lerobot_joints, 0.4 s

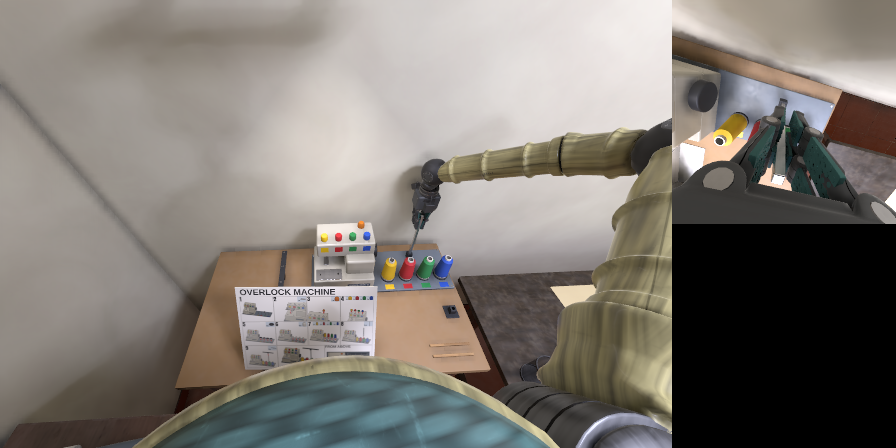R joints 114 57 36 95 102 56 -142, 727 -487 224, 0 0 -100, -18 -98 0, 9. Torso joints 831. Base. Head -13 46. Camera 128 -18 921, 68 -16 -72, -22 -97 0
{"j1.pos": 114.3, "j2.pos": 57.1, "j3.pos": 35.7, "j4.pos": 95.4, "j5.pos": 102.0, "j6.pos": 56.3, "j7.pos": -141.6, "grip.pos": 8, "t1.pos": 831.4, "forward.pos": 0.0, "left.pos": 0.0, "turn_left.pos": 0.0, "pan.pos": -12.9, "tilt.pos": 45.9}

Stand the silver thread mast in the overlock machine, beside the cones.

{"j1.pos": 112.1, "j2.pos": 56.6, "j3.pos": 35.6, "j4.pos": 94.6, "j5.pos": 101.3, "j6.pos": 53.8, "j7.pos": -141.4, "grip.pos": 0, "t1.pos": 830.9, "forward.pos": 0.0, "left.pos": 0.0, "turn_left.pos": 0.0, "pan.pos": -12.9, "tilt.pos": 45.9}
